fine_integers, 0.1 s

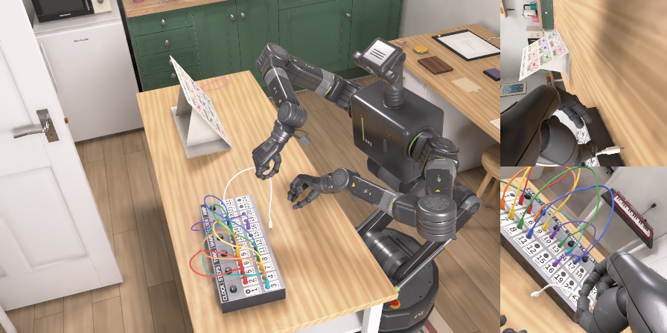R 521 -42 192, -1 0 -100, 100 -2 -1, 0, tips 17 39 108, 19 50 108, 6 45 62, -10 43 56, -22 42 51. L 456 12 95, 71 -20 -68, 27 96 1, 24, tips 15 -27 124, 23 -66 125, 6 -66 125, -10 -40 66, -21 -39 60. Base. Camera 1096 1004 1213, -34 -70 -63, -87 49 -6
52081,-4206,19233,-22352,-22014,56,0,1726,3908,10758,1923,5049,10831,645,4515,6245,-1043,4261,5598,-2201,4175,5095,45613,1222,9502,3267,22995,-1301,2428,1525,-2700,12430,2347,-6615,12526,627,-6641,12503,-994,-3991,6603,-2109,-3869,5962,0,0,0

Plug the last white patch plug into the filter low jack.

52080,-4202,18678,-22341,-22011,81,59,2121,6166,9121,2441,3083,9194,644,4450,6266,-1063,4285,5578,-2137,4133,5135,45631,1229,9489,3257,22996,-1301,2415,1495,-2651,12441,2343,-6609,12527,599,-6688,12507,-999,-4006,6534,-2081,-3862,5969,-5,16,1
